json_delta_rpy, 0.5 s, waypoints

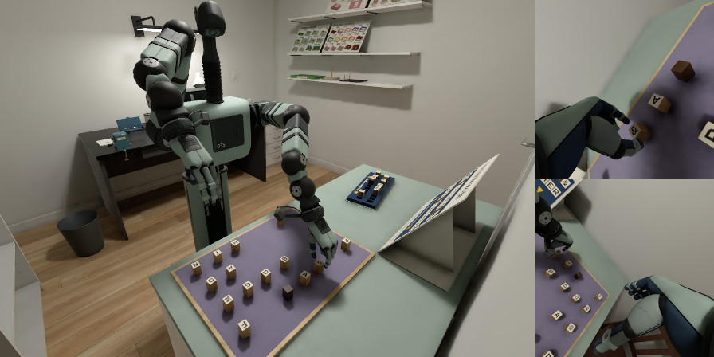R 483 -293 302, 0 0 -100, 100 0 0, 81, tips 13 -10 103, 18 89 104, 3 90 105, -11 90 102. L 633 -54 53, 0 1 -100, -99 11 0, 18, tips 13 -18 105, 13 -61 106, 6 -36 62, -8 -34 55. Base. Camera 924 -498 561, -67 59 -45, 66 75 -1

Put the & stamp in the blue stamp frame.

{"right": {"position": {"x": -0.1, "y": 0.2, "z": 0.1}, "rotation": {"roll": -0.1, "pitch": 0.0, "yaw": 0.0}}, "left": {"position": {"x": 0.1, "y": -0.6, "z": -16.0}, "rotation": {"roll": 0.0, "pitch": -0.1, "yaw": 0.0}, "grip": 0.10, "thumb": {"thumb_x": 0.0, "thumb_y": -6.7, "thumb_z": -0.1}, "index": {"index_x": 0.5, "index_y": 7.7, "index_z": -0.1}, "middle": {"middle_x": 0.0, "middle_y": 0.0, "middle_z": 0.5}, "ring": {"ring_x": 0.0, "ring_y": 0.0, "ring_z": 1.0}}}
